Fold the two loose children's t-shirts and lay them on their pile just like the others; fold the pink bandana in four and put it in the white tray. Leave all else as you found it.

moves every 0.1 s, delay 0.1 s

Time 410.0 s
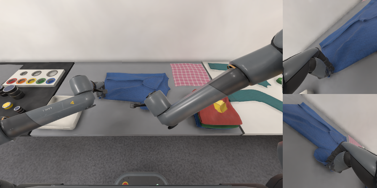C550 R512624330500600499513501599000t515541624i524548624m506553625r487548621e583524300 L442627352499600499500499400000t515457623i524452624m506448625r487453621e380572261 E500550

R500483505498498500500e503486494 L500491502498500500500
R501483506e504486493 L499491502
R501484506498499500500e504488493 L500492502498500499500m500511494
R500487505e503491495 L500494501
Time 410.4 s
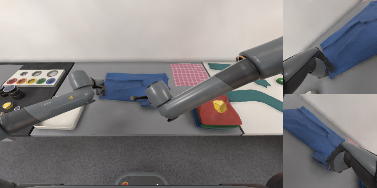C550 R512617333500600496511504599000t515541624i524548624m506553625r487548621e585518297 L442624352499600496500496400000t514455622i524452624m506449625r487453621e380570262 E500550

R500490503499499500500e502492496 L500495501499500500500
R500495502 L500497500t503501501i500499500m500500499r500498500
R500499500 L500499500i500498500r500496500
R500500500 Lt504492498i500504498m500503498
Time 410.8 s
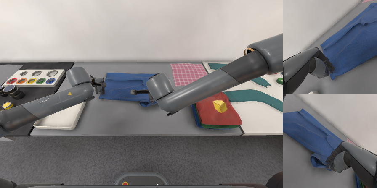C550 R512613334500600494510506599000t515541624i524548624m506553625r487548621e586515295 L442622353500600494500494400000t514455622i524451625m506449625r487452621e380569263 E500550

Lt504483493i499510495m500506497
Lt503485494i499510496m500505497
Lt502492496i500506497m500503498
Lt502495498i500504499m500502499
Lt501499499i500501500m500501500
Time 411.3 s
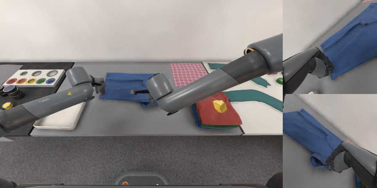C550 R512612334500600494510506599000t515541624i524548624m506553625r487548621e586515295 L442622353500600494500494400000t515456622i524448625m506448625r487449621e380569263 E500550

Lt501500499
L500500499501500500500t501503500i500499500m500499500r500498500
L501500498502500500500t501505500i500496500m500497500r500497500
L501500498502500500500t500512501i501490501m500491500r499492500
L501500498502500500500t500506500i501494500m500495500r500496500
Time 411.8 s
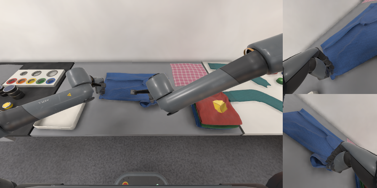C550 R512613334500600494510506599000t515541624i524548624m506553625r487548621e586515295 L442622352500600496500496400000t516459622i524447625m506447625r487447621e380569262 E500550

L501500498502500500500t500508500i501492500m500492500r499492500
L501500497502500500500t501503500i500497499m500497500r500496500
L500500498502500500500t501508501i501493500m500492500r499491500
L500500498502500500500t501503501i500497500m500497500r500496500
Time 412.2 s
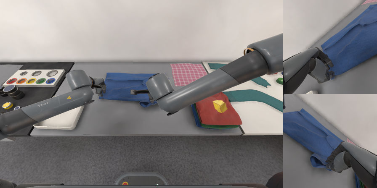C550 R512613334500600494510506599000t515541624i524548624m506553625r487548621e586515295 L443622352500600499500499400013t516468623i525438625m506439625r486439621e380569261 E500550

L501499498502500500500t500508500i501493500m500492500r499492500
L501500498502500500500t500502500i500498500m500498500r500498500
L501500498502500500500t500507500i501493500m500493500r499493500
L500500498502500500500t500502501i500498500m500498500r500498500
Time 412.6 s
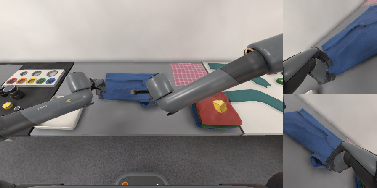C550 R512613334500600494510506599000t515541624i524548624m506553625r487548621e586515295 L443622351500600502500502400026t516475623i525432625m506432625r486432621e379569260 E500550

L500500498502499500500t500507500i501493500m500493500r499493500
L500500498502499500500r499494500
L501500498501500500500
hold
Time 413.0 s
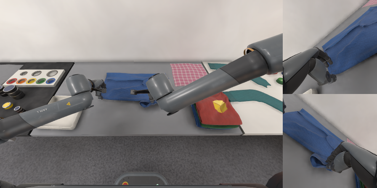C550 R512613334500600494510506599000t515541624i524548624m506553625r487548621e586515295 L443622350500600505501505400038t516480624i526426625m506426625r485426621e379570258 E500550

hold
hold
L500501500
L500505501
L500510500
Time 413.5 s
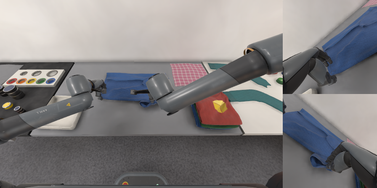C550 R512613334500600494510506599000t515541624i524548624m506553625r487548621e586515295 L443622350500600505500505400041t516482623i526424625m506424625r485423621e379570258 E500550

L500512500
L500513500
L500513500
L500511500
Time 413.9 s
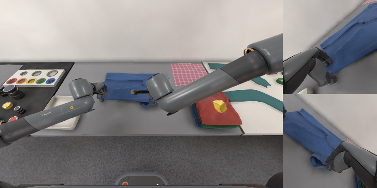C550 R512613334500600494510506599000t515541624i524548624m506553625r487548621e586515295 L443627350500600505500505400041t516482623i526424625m506424625r485423621e380572258 E500550

L499510500
L499509500t501500501
L499507500t502500501
L499506500t502499501i500502500m500501500r500504500
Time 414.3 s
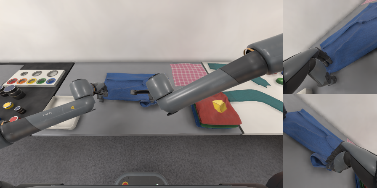C550 R512613334500600495510505599000t515541624i524548624m506553625r487548621e585515296 L443628351500600505500505400041t516483623i526424625m506424625r485423621e380573259 E500550

L499506500t501494499i500504499m500502499r501508500
L499505501t502487498i499508499m500504499
Lt503475494i499513497m500507498
L499504502t503475494i499512497m500507498
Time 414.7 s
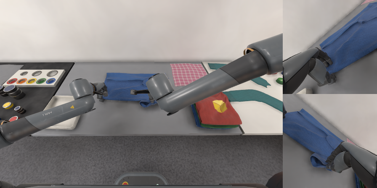C550 R512612334500600495510505599000t515541624i524548624m506553625r487548621e585515296 L443628351500600504500504400031t517477623i526430624m506427624r485431621e380573259 E500550

L500503502t503472490i499516495m500510497r500503500
L500502502t502480492i499514496m500509498r500505500
L500502501i499511497m500508499r501506500
L500503501t502486494i499513496m500506499r500505500
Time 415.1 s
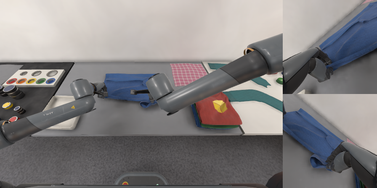C550 R512612334500600494510506599000t515541624i524548624m506553625r487548621e586515296 L443628352500600505500505400000t519455617i525440622m506438621r486435621e380574259 E500550

L500504502t502485493i499515495m500506499r500505500
L500504502t502484493r500504500
L499505502t502483492i499516494m500506499r500504500
L499505502t502482492i499517494
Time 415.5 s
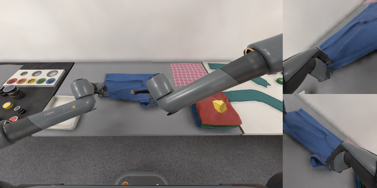C550 R512612334500600495510505599000t515541624i524548624m506553625r487548621e585515296 L443628352500600506500506400000t519455618i525440623m506442621r486440621e381574259 E500550

L499505502t502482491i499518494m500505499r500503500
L499505502m500505499
L499505502t502480490i498519493m500506498r500502500
Li498519493r500502500
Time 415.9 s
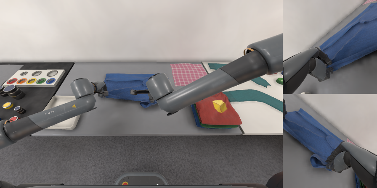C550 R512612334500600495510505599000t515541624i524548624m506553625r487548621e585515296 L443628353500600506500506400000t519455619i525440624m506444622r487443621e381574260 E500550

L499505501t502479490i498520493m500506498
Li498520492r500502499
Lt503478489m500507498
L499505500t503477488i498521491m500507497r500502500
hold
Lm500507497
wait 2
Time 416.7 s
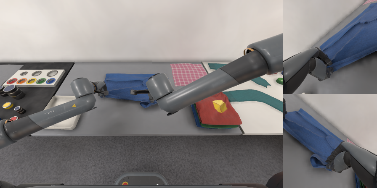C550 R512612334500600494510505599000t515541624i524548624m506553625r487548621e585515296 L443628354500600506500506400000t519455620i525440625m506445623r487447621e381574260 E500550

Lt503476488i498522491r500501500
hold
hold
Li498523490m500508496r500501500
Lt503475487
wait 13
R500498504 L499503500
R500495507499500500500 L499501501497500501500
R500493510498499500500 L499497502496500501500
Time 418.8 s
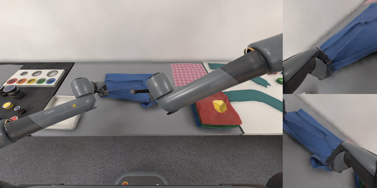C550 R512612335500600494510506599000t515541624i524549624m506553625r487548621e586515296 L443628353500600505500505400000t519455620i525440625m506445623r487448621e381574260 E500550

R500491513497499500500 L499493501496500500500
R500489517496499501500 L499490502496500500500r500501500
R500488519496498501500 L500488503495500500500
R500489521496498500500 L500490503494500500500
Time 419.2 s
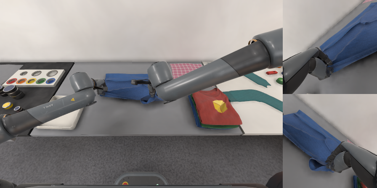C550 R512607341499599489508511599000t515542623i524549624m506553625r487548621e586513294 L443625354500600499500499400000t519455620i525440625m506445623r487449621e381572262 E500550

R501490522496498500500 L500492504494500500500
R500492523495498500500e493496502 L500494505494500500500i498524490
R501493523495498500500e491497503 L500495506493500500500
R500493524495497501500e492500504 L500495507493500500500
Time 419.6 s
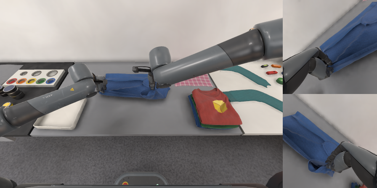C550 R513604351500598482505518598000t515541624i524549624m506553625r487548621e584512295 L443621355500599490500490401000t519455621i525440625m506445623r487449621e382570266 E500550

R500495524495497501500 L500496508494500500500t503475486m500508496
R501497524495498500500 L499498509494500501500
R501499523496498500500 L500499508494500500500
R500501523496498500500 L500500507494500500500
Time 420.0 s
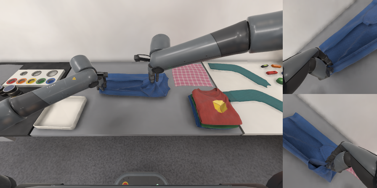C550 R513601361500597475501525597000t515542623i524549624m506553625r487548621e580513297 L443620359499598480500480402000t519455621i525440625m506446623r487449621e385569272 E500550

R500505522496499500500 L499500507495500500500
R500508523496500500500 L499501508496500500500
R501511523496501500500e484515511 L499502508495500500500
R500512522496500500500e483515510 L500503508495500500500m500508496
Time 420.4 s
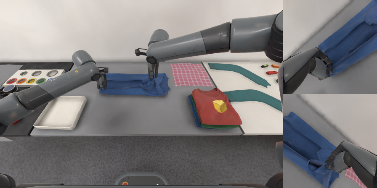C550 R513604371500595468500532595000t515542623i524549624m506553625r487548621e575518301 L442620362500596472500472404000t519455621i525440625m506446623r487449621e389569277 E500550

R500514521496500500500e482518510 L500503507496500500500
R501515519497500500500 L500503507496500500500
R500514518497500500500 L500503506495500500500
R500515518497500500500 L501503506495500500500
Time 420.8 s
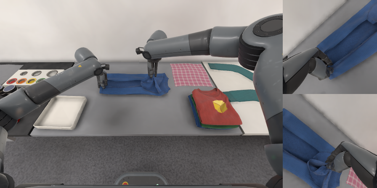C550 R513610380500593463500537593000t514542623i524548624m506553625r487548621e567526306 L442622365500594465500465406000t519455621i525440625m506446623r487449621e392570281 E500550

R500517517498500500500 L500503506495500500500
R499516513498500500500 L500503505496500500500
R499513510498500500500 L500503504497500500500t503474486
R500509507 L500502502498500500500
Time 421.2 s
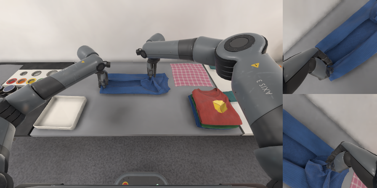C550 R513617386500591458500542591000t514542623i524549624m506554625r487548621e559536308 L443623367500591459500459409000t519455621i525440625m506446623r487449621e396570285 E500550

R500507505 L500501502
L500500501499500500500i498524489
R500501501500500500500 L500500500m500509496
hold
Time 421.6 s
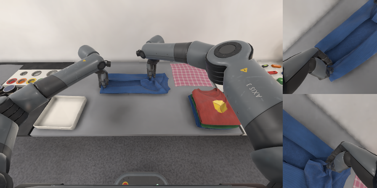C550 R513620388500591458500542591000t514542623i524548624m506554625r487548621e555541309 L442623367500590457500457410000t519455621i525440626m506446623r487449621e398570286 E500550

Lr500501500
R500499500
hold
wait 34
R500500504501500500500 L500500504502500500500
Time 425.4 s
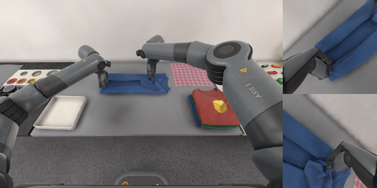C550 R513620388500591458500542591000t514542623i524548624m506554625r487548621e555541309 L442623367500590457500457410000t519455621i525440625m506446624r487450621e398570286 E500550

R500501508503500500500t508534482i498481491 L500501509504500500500
R500502508504500500500t506526488i499487494m500490495r500502500 L500502510505500500500
R500501507505500499500t504510496i500497498m500495497r500504500 L501501508506500500500i498524490
R500501504506500499500t503494500i501510501m500504499r499508500 L501501503505500500500t502482491i498519492m500506497r500498500
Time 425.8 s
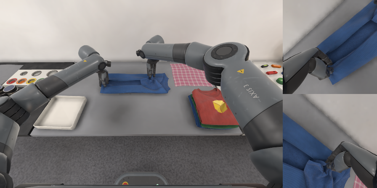C550 R513620391500592461500539592000t514542623i524548624m506554625r487548621e554542309 L443624371500592461500461408000t519455621i525440626m506446624r487450621e398570287 E500550

R500500500505500500500t503497501i501506501m500499499r500505500 L500500501505500500500t499497499i499509497m500500499r499494500
R500500498505500500500t504491501i501512500m500504499r499508500e508488499 L500500500505500500500t498510502i500500499m500494501r499490500
R500500497505500500500t502495501i501505500m500502500r500504500 L500500499505500500500t498511503i500501499m500495501r499493500
R500500496505500500500t500492500i501508500m500508500r499508500 L499500499505500500500t498515502i500497499m500491501r499492500
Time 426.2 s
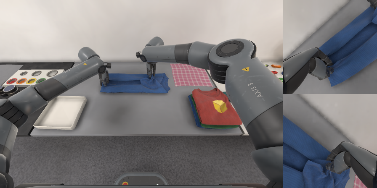C550 R513621392501595468500532595001t517538624i524556625m506556625r487555621e557539309 L443624372500595469500469405000t518457621i525441625m506445623r487445621e397571285 E500550

R500500496505500500500t500498499i500501500m500502500r500502500 L500499499505500500500t500507501i500497500m500497500r500497500
R500500497505500500500t500494500i500505500m500506500r499507500 L501500499505500500500t500506500i501495500m500495500r500495500
R500500497505500500500t500499500i500501500m500502500r500502500 L500500499505500500500t500502500m500498500
R500500497505500500500t500493500i501507500m500507500r499507500 L499500500505500500500t500504500i500495500m500496500r500495500
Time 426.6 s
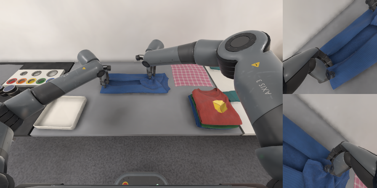C550 R513621391501597475500525597012t517532624i525561625m506561625r486561621e561535308 L443624372500597475500475403014t517469623i525439624m506438624r486439621e394572282 E500550

R500501496505500500500t500498500i500502500m500502500r500502500 L500500499505500500500t500502500i500497500r500497500
R500500497505500501500t500493500i501507500m500507500r499507500 L500500499505500500500t500504500i500496500m500496500r500495500e495498495
R500500497505500501500t500498500i500502500m500502500r500502500 L500499499505500500500r500497500
R500500498505500500500t500493500i501507500m500507500r499507500 L500500499505500500500t500505500i500496500m500495500r500496500
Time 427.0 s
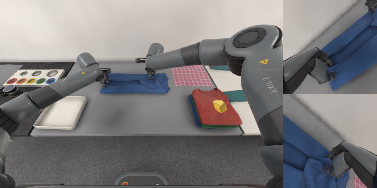C550 R513621389500599483500517599023t517527624i525567625m506567625r486567621e564532307 L443625372500599483500483401022t517472623i525434624m506434624r486433621e392572279 E500550

R500501499504500500500t500498500i500501500m500501500r500501500 L500501500505500500500t500503500m500498500r500498500
R499500503504500500500t500493500i501506500m500506500r499506500 L500500503505500500500t500503500i500497500m500497500r500497500
R499500507505500500500t500498500i500501500m500501500r500501500 L500500506504500500500
R499501514505500500500t500496500i500504500m500504500r500504500 L500500511504500500500
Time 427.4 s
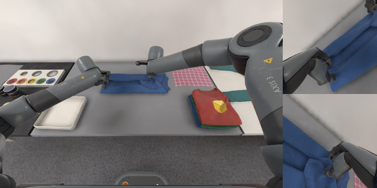C550 R512621390500600490500510600033t517522624i526572625m506572625r485572621e565531307 L443625373500600491500491400030t516477623i526430624m506430624r485430621e391573277 E500550

R499501519504500500500i500501500m500501500 L500500516505500500500t500501500i500499500m500499500
R499500521504499500500 L501500517505500500500
R499500519505499500500t500501500r500499500e489508503 L500500517504500500500t500501500i500499500m500499500r500499500
R500498515504500500500t500501500r500499500 L501496515503500500500
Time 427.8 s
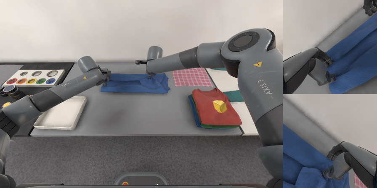C550 R512621397500600497500503600040t517518624i526575625m506575625r485576621e562534308 L443625379500600498500498400033t516478623i526428624m506428624r485428621e393574279 E500550

R499493512503500500500r500497500 L501491514t500502500i500499500m500499500
R500490509503500500500t500505500i500497500m500498500r500497500 L501486512
R500488507503500500500t500501500i500499500m500499500r500499500 L501483510i500499500m500499500r500499500
R500486504502498500500r500501500 L501483505500503500500i500499500
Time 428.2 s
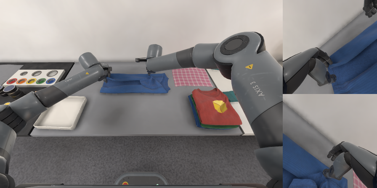C550 R512619403500600502499498600038t517520624i526574625m506574625r485573621e559536308 L443621385500600500500500400035t516479623i526427625m506427624r485427621e396574283 E500550

R500485500501495500500t500497500i500502500m500501500r500502500 L501484501500505500500t500502500i500498500m500498500r500498500
R501484496500493500500 L501485499500507500500
R502483495500492500500t500498500m500501500r500502500 L501485499500507500500
R501485495500494500500m500501500r500501500 L501488500500506500500
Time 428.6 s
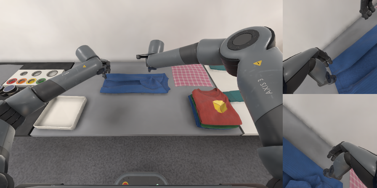C550 R512613403500600504493496600038t517519624i526574625m506574625r485574621e562532308 L444615386500600500493500400038t516481623i526426625m506425624r485426621e395571284 E500550

R501489495499496500500 L501492500500505500500
R500494497 L501496500
R500498499500499500500
L500500500
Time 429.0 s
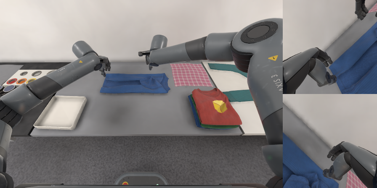C550 R512608402500600503486497599040t517519624i526575625m506575625r485575621e565529307 L444611387500600500486500401039t516481623i526425625m506425625r485425621e395569284 E500550

hold
R501500499
R502500495500498500500e503494498 L503498499500502500500
R504498489500495500500i500501500 L506497498500504500500t501501500i500499500m500499500r500499500
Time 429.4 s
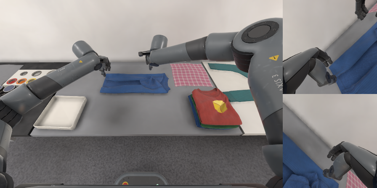C550 R512608402500600504486497599040t517519624i526575625m506575625r485575621e566528307 L444611387500600500486500401039t516481623i526425625m506425625r485425621e395569284 E500550

R507497482499491500500 L510495498500506500500
R510497477499489500500t500499500m500501500r500501500 L513494497500509500500t500502500i500499500m500499500r500498500
R511496471499486500500 L518493496500512500500
R512496466498483500500t500498500i500501500m500501500 L522492495500513500500i500499500m500499500e502493505
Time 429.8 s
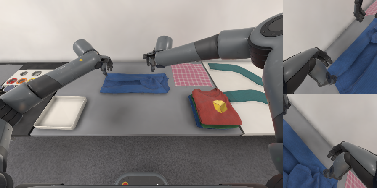C550 R515607395500600503474497597041t517519624i526576625m506575625r485575621e573524304 L448609386500600500477500403041t517482623i526424625m506424625r485424621e395568285 E500550

R513496465498482500500t500499500r500501500 L525493495500513500500
R512497466499482500500t500499500i500501500m500501500r500501500e524485483 L526494494500514500500t500501500i500498500m500498500r500499500
R512498467499482500500t500499500 L527495494500514500500m500499500
R511498468498482499500i500501500m500501500r500501500 L528496495500514500500t500502500m500499500r500498500
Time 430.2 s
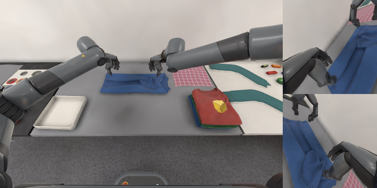C550 R520605380500600503450498587043t517517624i526576625m506576625r485576621e586518297 L458606383500600500458500409043t517483623i526423625m506423625r485423621e397566287 E500550

R511499470498483499500 L530497494500514500500m500499500
R510500471498482500500t500499500i500501500m500501500r500501500 L531498494500514500500i500499500
R510500472498482500500r500501500 L532498494500514500500m500499500
R509500473498482500500t500499500i500501500m500501500r500501500 L533499494500514500500t500501500i500499500m500499500r500499500
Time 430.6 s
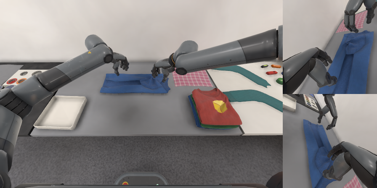C550 R525605367500600501429499570044t517516624i526577625m506577625r485577621e594514290 L471605381499600500439500421046t516485623i526422625m506422625r485421621e402566291 E500550

R509500473499484500500t500499500r500501500 L534500493500515500500i500499500
R508501474499485501500t500498500i500501500m500501500r500501500 L536501493500516501500i500499500m500499500
R508501475499486502500i500501500r500501500 L538501493500517501500
R508502477499486502500i500501500m500501500r500501500 L540502492500517501500t500501500i500499500m500499500r500499500
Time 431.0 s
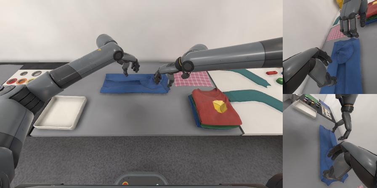C550 R529605355499600501414499551046t517515624i526578625m506578625r485578621e603518283 L486605378499600500423499437048t516485623i526421625m506421625r485421621e409566296 E500550

R508504478500486502500i500501500r500501500 L542504492501517501500
R508504478500487501500t500499500i500501500m500501500r500501500e511507489 L543505492501517501500i500499500
R507505478500487501500i500501500r500501500e509505490 L545505492500517501500
R507505480500486502500i500501500m500501500r500501500e508507492 L547506491500517501500t500501500i500499500m500499500r500499500
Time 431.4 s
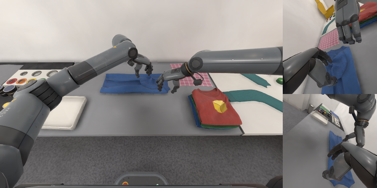C550 R533606345497600501405497532049t516514624i526579625m506579625r485579621e610522277 L504606375497600501409498459049t516486623i527420625m506420625r484420621e421566302 E500550

R507506481499486502500i500501500r500501500 L549507491501517501500
R507506482499487502500t500499500i500501500m500501500r500501500 L549508491501517502500
R505506485500488501500 L544508492500515502500
R504505488500490501500 L537507493500512501500
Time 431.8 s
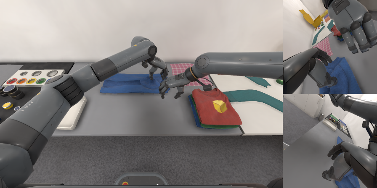C550 R536608337494600500401494512050t516514624i527580625m506580625r484580621e613525274 L525609371495600503401496484051t516487623i527420625m506419625r484419621e440564306 E500550

R502504491500493501500 L528505495501509500500
R501503494500495500500 L519503496501506500500
R500502497 L510501498500503500500
hold
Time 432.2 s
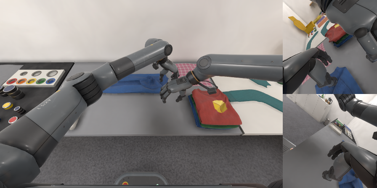C550 R537610333493600500400493501051t516513624i527580625m506581625r484581621e614527273 L538612369494600504400494499051t516487623i527420625m506419625r484419621e455562306 E500550

hold
hold
hold
B501500500
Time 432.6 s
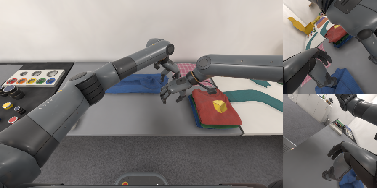C550 R537611332493600500400493500051t516513624i527580625m506581625r484581621e614527273 L539612369494600504400494500051t516487623i527420625m506419625r484419621e456562306 E500550

B509500500
B523500500
B538500497
B547499491
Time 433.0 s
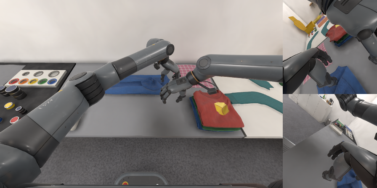C550 R537610333493600501400493500051t516513624i527580625m506581625r484581621e614527275 L539611369494600504400494500051t516487623i527420625m506419625r484419621e456562308 E500550

B550499490
L501501500 B546499492
B536498493
B521498494
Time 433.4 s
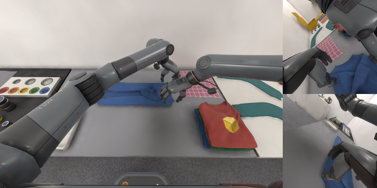C550 R537611332493600500400493500051t516513624i527580625m506581625r484581621e613527272 L539612368494600503400494500051t516487623i527420625m506419625r484419621e455562305 E500550

hold
hold
hold
hold
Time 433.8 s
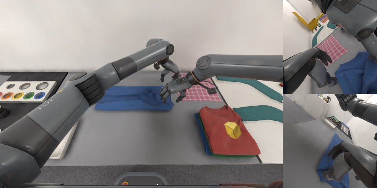C550 R537611332493600500400493500051t516513624i527580625m506581625r484581621e614527274 L539612368494600503400494500051t516487623i527420625m506419625r484419621e456562306 E500550

hold
hold
hold
hold
